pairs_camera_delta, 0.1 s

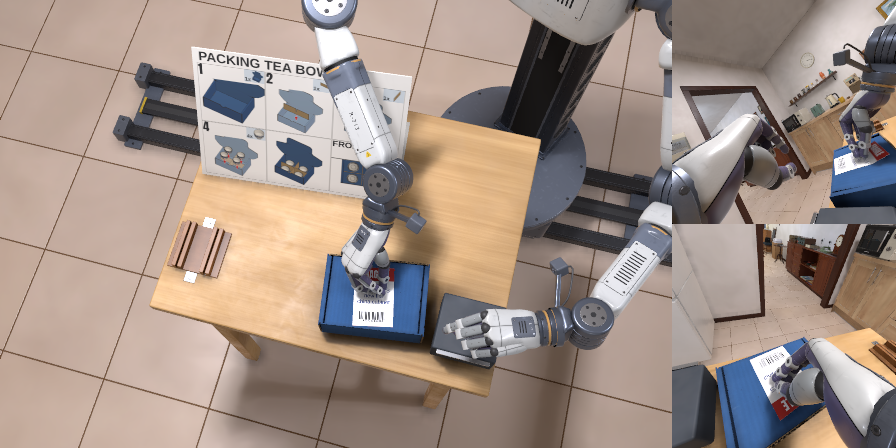R 82 119 1426, 34 66 67, -80 58 -16, 0, tips 15 42 124, 24 50 125, 6 51 124, -10 41 61, -21 40 55. L 205 183 1298, -77 24 60, 64 15 76, 7, tips 15 -31 124, 16 -63 125, 6 -43 74, -10 -40 66, -22 -39 59. Base. Camera 1478, -5 -33 -94

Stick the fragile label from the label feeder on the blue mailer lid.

R: position x=+14 y=+10 z=-1 rotation rx=+0.4 ry=+0.1 rz=-0.4 grip=+1 thumb thumb_x=+0 thumb_y=+4 thumb_z=-1 index index_x=-1 index_y=-3 index_z=-1 middle middle_x=+0 middle_y=+0 middle_z=+1 ring ring_x=+0 ring_y=+0 ring_z=+0 little little_x=+1 little_y=-1 little_z=+1 | L: position x=+0 y=+1 z=+0 rotation rx=+0.0 ry=+0.0 rz=+0.0 grip=+1 thumb thumb_x=+0 thumb_y=+1 thumb_z=+0 index index_x=+0 index_y=+0 index_z=+0 middle middle_x=+0 middle_y=+0 middle_z=+0 ring ring_x=+0 ring_y=+0 ring_z=+0 little little_x=+0 little_y=+0 little_z=+0 | base forward=+0 left=+0 turn_left=+0.0
